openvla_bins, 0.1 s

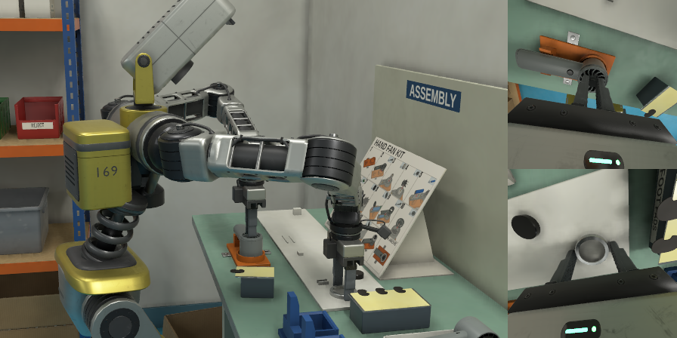R 197 263 1449, -1 97 23, 20 23 -95, 63. L -7 153 1640, -1 97 23, 23 22 -95, 14. Base. Camera 604, 1 -97 -23

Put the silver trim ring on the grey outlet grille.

128 128 128 128 128 128 116 128 128 128 128 128 128 21 128 128 128
